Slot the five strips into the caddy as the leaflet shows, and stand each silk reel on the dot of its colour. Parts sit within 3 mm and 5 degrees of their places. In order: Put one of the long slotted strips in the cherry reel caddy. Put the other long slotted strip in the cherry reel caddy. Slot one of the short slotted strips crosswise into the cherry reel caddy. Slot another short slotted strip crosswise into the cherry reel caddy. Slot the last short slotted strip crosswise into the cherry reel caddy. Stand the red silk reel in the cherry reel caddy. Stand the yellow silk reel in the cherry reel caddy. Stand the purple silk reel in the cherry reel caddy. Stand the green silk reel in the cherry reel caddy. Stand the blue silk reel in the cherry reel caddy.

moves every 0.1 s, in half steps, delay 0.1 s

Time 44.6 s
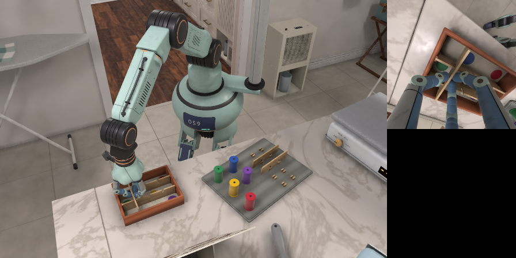C541 R450711418501600500591499542007t500486645i509506645m492506645e480609489

R498496500i503501500m496502500
R500492500t500499501i504502501m495502501
R502488500
R500486500t500499501i503501501m497501501
R500486500
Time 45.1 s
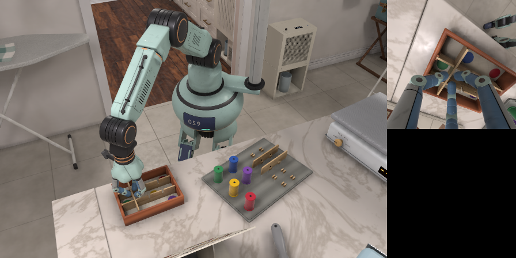C541 R450709418501600500591499542015t500484646i513508646m487508646e481608490

R500490500
R500494498m499500500
hold
R500500500
hold
hold
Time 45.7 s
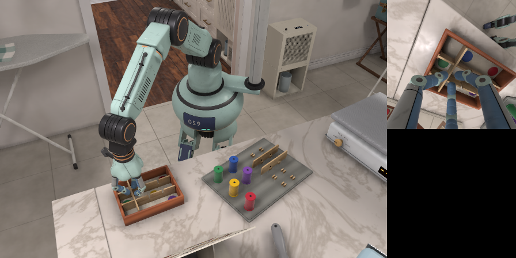C541 R450707418501600500591499542016t500484647i514508646m486508647e481608490

R509490504496502501500t500495500i505503500m496502500
R521480509491506504500
R541474519485514505500m496502500
R562476528480520506500t500498500
R573478532476524505500
